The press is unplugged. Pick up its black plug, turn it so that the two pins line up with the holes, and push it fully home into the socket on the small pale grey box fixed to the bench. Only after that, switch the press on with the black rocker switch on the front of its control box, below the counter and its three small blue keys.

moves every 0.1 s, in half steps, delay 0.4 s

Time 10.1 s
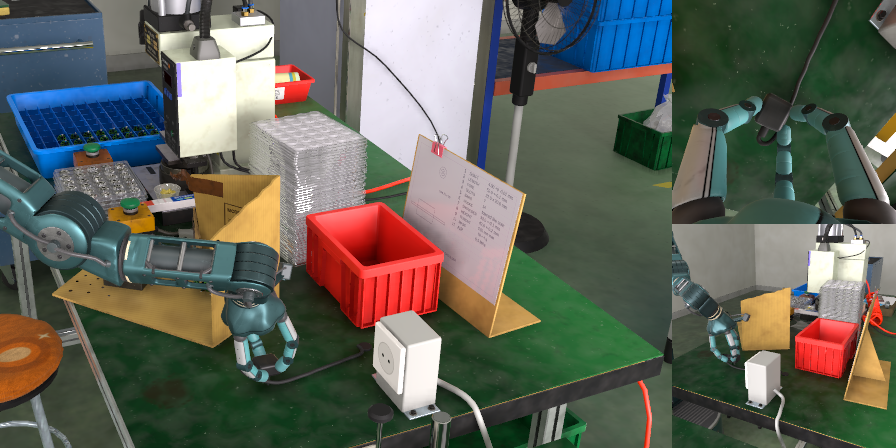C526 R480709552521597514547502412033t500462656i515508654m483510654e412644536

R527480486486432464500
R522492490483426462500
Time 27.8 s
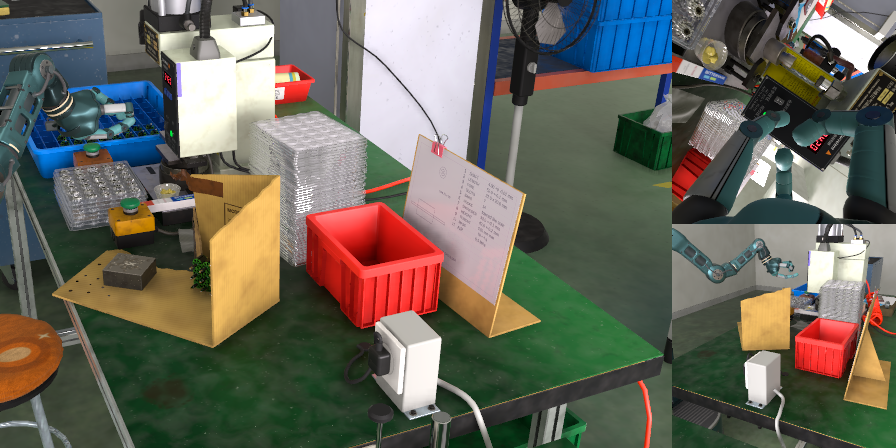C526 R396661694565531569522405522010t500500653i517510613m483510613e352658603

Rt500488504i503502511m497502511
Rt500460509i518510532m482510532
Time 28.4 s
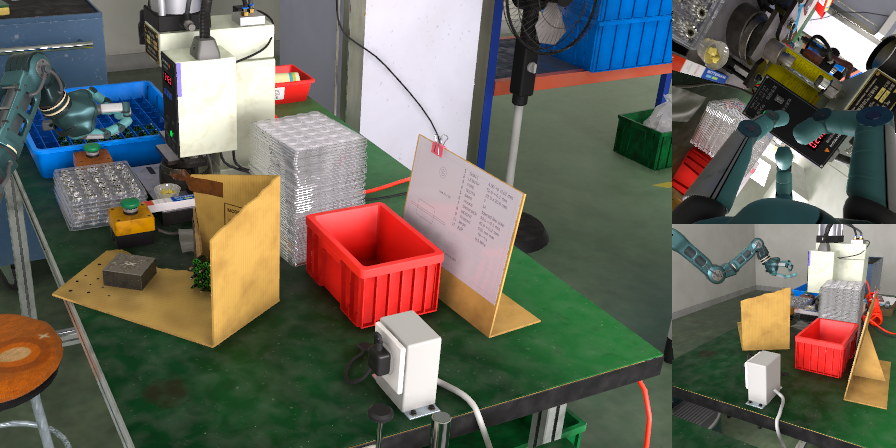C526 R396661694565531569522405522016t500494655i518511619m482511619e352659602

hold
hold
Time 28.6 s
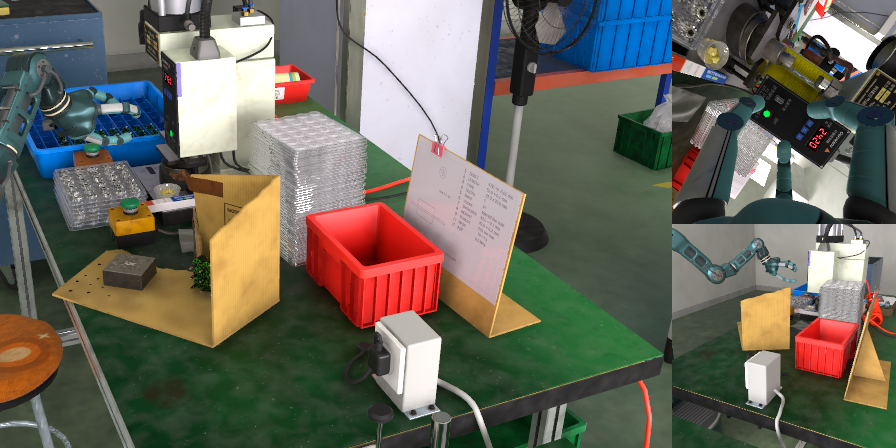C526 R396661694565531569522405522082t500451661i542525649m457525650e352659602

Rt500499500
hold
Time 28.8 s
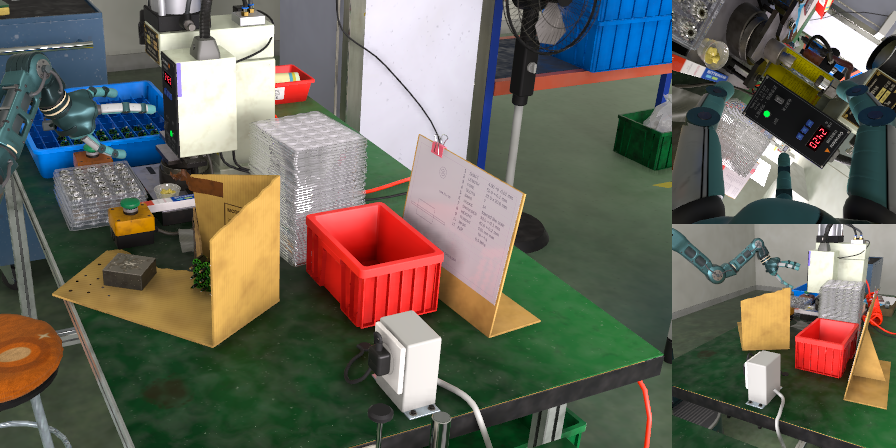C526 R396661694565531569522405522139t500422655i567539654m433539654e352659602

hold
hold
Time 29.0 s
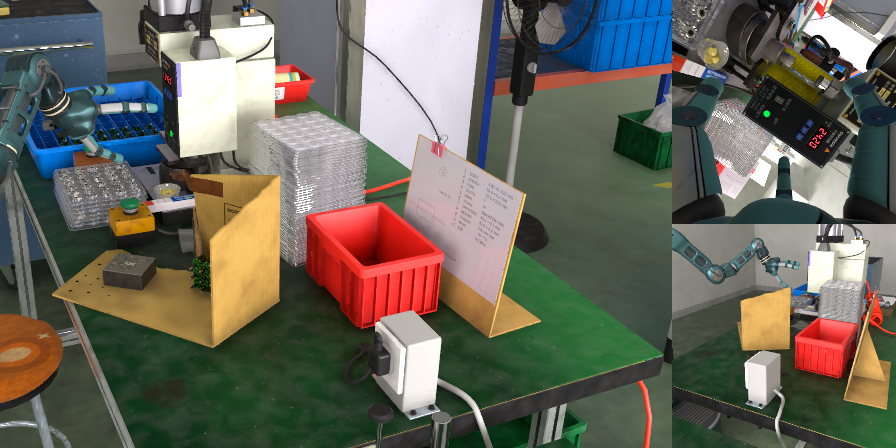C526 R396661694565531569522405522148t500416652i572542652m428542653e352659602

hold
hold
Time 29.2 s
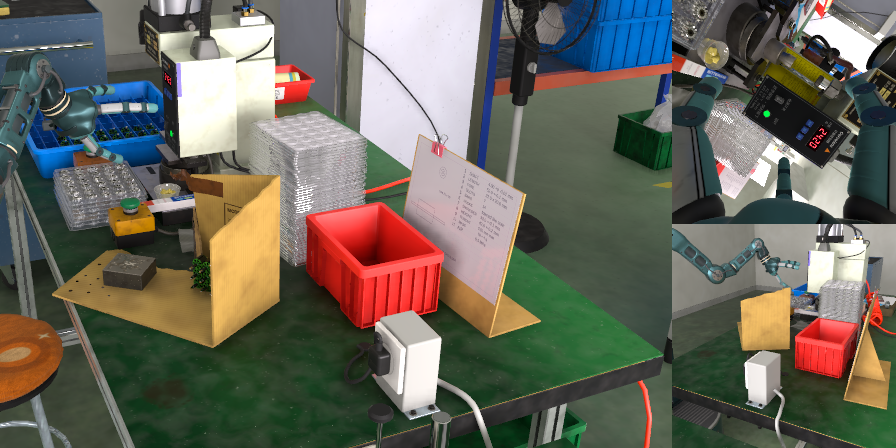C526 R396661694565531569522405522148t500416652i573542652m427542653e352659602

hold
hold
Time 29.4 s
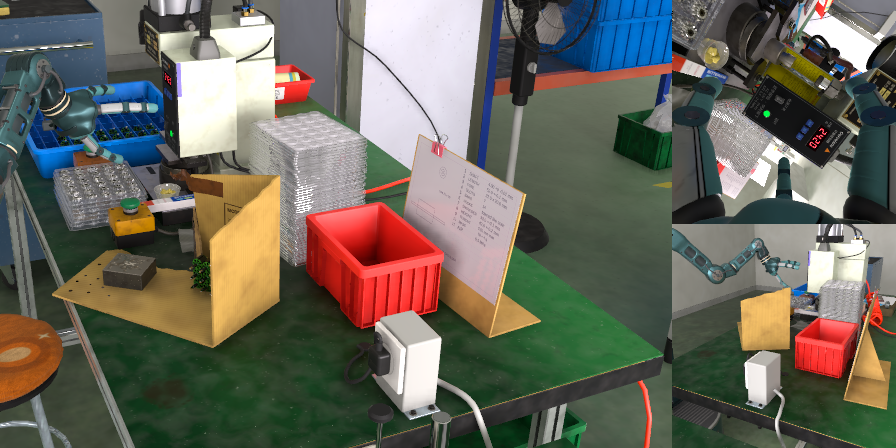C526 R396661694565531569522405522148t500416653i573542652m427542653e352659602

hold
hold
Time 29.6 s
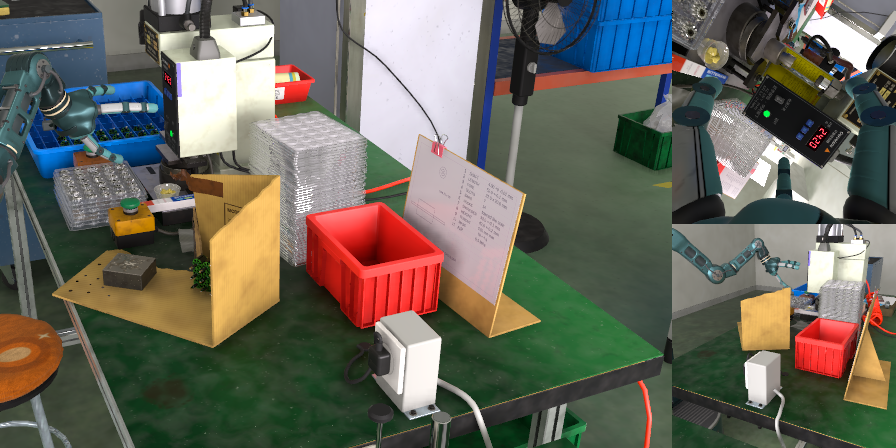C526 R396661694565531569522405522148t500416653i573542652m427542653e352659602

hold
hold
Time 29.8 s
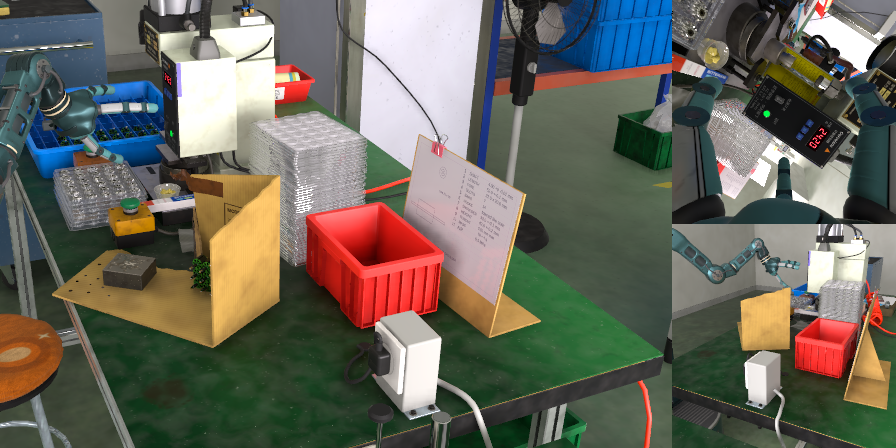C526 R396661694565531569522405522148t500416653i573542652m427542653e352659602

done
